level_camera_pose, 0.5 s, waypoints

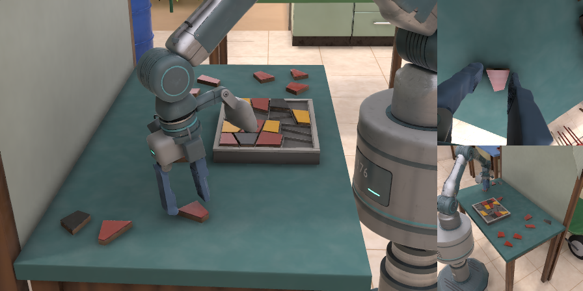R -48 571 936, 19 98 10, 86 -21 47, 51. Base. Camera 604, -1 45 89, 100 2 0
R488643484519598510586479547051 B500500500

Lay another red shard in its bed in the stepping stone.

R488645484
